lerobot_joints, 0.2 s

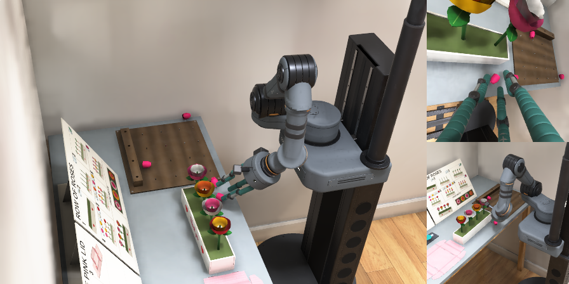R joints 19 -104 33 140 -61 52 -112, 371 69 51, 47 -44 -76, 56 -52 64, 38. Torso joints 712. Base. Camera 821 1331 1332, -23 -74 -63, -96 27 5
{"j1.pos": 19.3, "j2.pos": -104.1, "j3.pos": 33.2, "j4.pos": 139.8, "j5.pos": -60.5, "j6.pos": 52.1, "j7.pos": -111.6, "grip.pos": 30, "t1.pos": 711.8, "forward.pos": 0.0, "left.pos": 0.0, "turn_left.pos": 0.0}

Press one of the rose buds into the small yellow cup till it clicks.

{"j1.pos": 26.3, "j2.pos": -108.2, "j3.pos": 37.1, "j4.pos": 135.7, "j5.pos": -61.6, "j6.pos": 52.0, "j7.pos": -111.9, "grip.pos": 30, "t1.pos": 715.9, "forward.pos": 0.0, "left.pos": 0.1, "turn_left.pos": 0.0}
